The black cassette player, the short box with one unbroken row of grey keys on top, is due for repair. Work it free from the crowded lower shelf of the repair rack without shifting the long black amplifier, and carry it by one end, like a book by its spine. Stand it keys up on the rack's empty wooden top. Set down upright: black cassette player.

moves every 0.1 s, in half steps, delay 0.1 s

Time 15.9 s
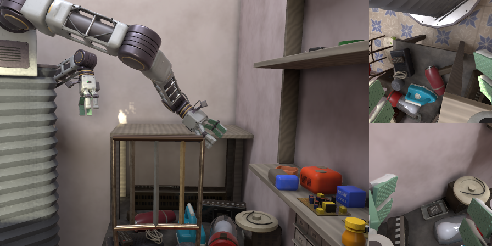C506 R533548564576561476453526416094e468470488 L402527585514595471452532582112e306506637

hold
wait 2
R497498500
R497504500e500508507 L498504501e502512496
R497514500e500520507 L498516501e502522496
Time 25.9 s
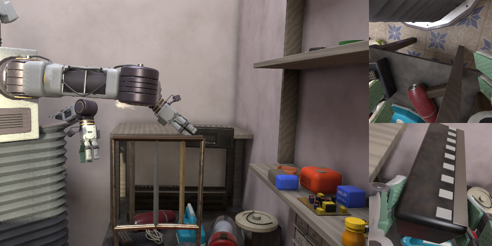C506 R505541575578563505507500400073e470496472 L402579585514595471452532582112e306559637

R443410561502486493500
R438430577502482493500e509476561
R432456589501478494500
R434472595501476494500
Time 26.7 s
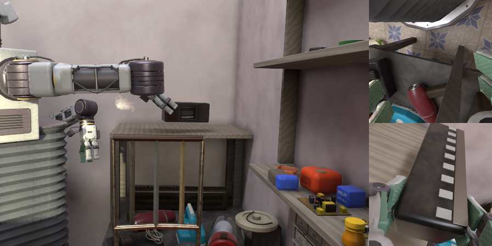C506 R482523606574563525532500405073e472491497 L402579585514595471452532582112e307559637

R472514549502492496500
R484510532
R491504514
R495496504
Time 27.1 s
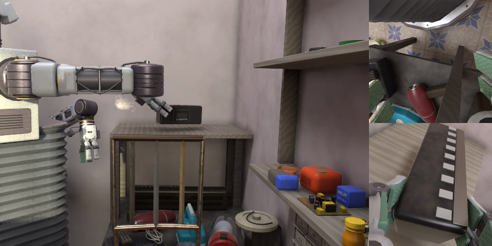C506 R477527617573562529537500407073e471493506 L402579585514595471452532582112e307559637

hold
hold
R497504500502500493500
R497516500e501506502
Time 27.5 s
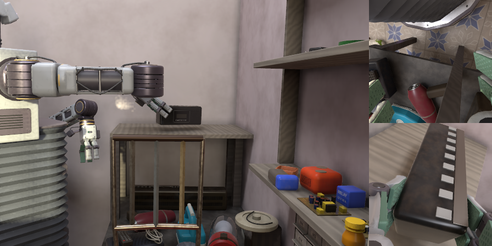C506 R476527618573562529537500407073e471493507 L402579585514595471452532582112e307559637

R496524498e500506503
R497518500
R496518498
R497514500
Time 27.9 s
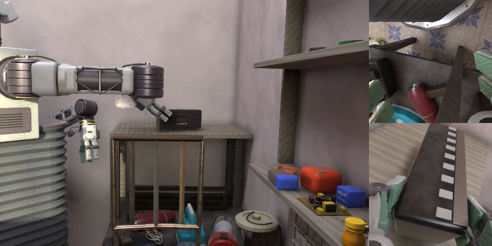C506 R476533618573561530537500407073e471494507 L402579585514595471452532582112e306559637

hold
R496500498
hold
hold
R497500500500498500539
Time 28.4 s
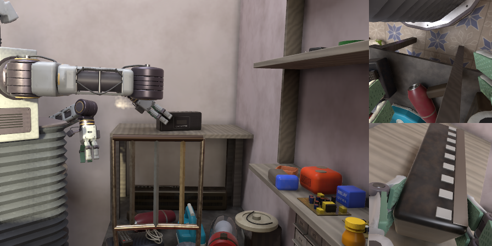C506 R476535618574561530537500407073e471495507 L402579585514595471452532582112e306559637

R497498500
hold
R497496500
R489488496
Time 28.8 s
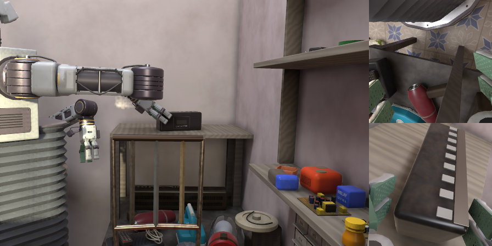C506 R476535618573561530538500408106e471495507 L402579585514595471452532582112e306559637

R481478492
R470464487
R459456483
R450446480
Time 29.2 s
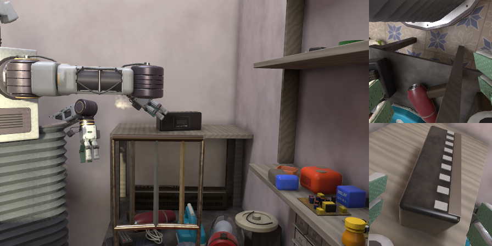C506 R472530616573561531538500408112e471494507 L402579585514595471452532582112e306559637

R443440478
R447442480500502500500
R457452483
R469464489
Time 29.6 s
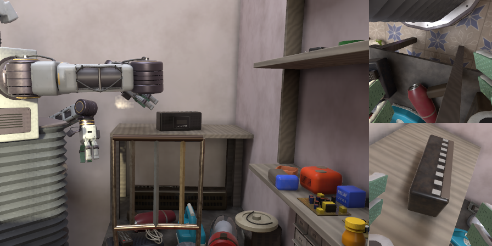C506 R461519612574561530538500407112e471490508 L402579585514595471452532582112e306559637

R478476491
R486486495
hold
hold
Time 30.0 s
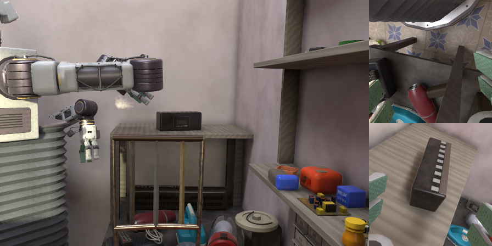C506 R458515611574561530538500407112e470488509 L402579585514595471452532582112e306559637

hold
hold
hold
R499498498
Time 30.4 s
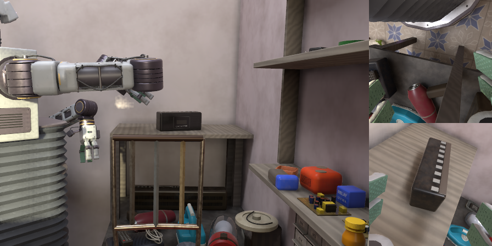C506 R458515611574561530538500407112e470488510 L402579585514595471452532582112e306559637

hold
hold
hold
hold
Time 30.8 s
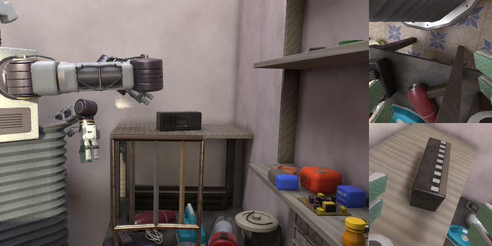C506 R458515611574561530538500407112e470488509 L402579585514595471452532582112e306559637

done
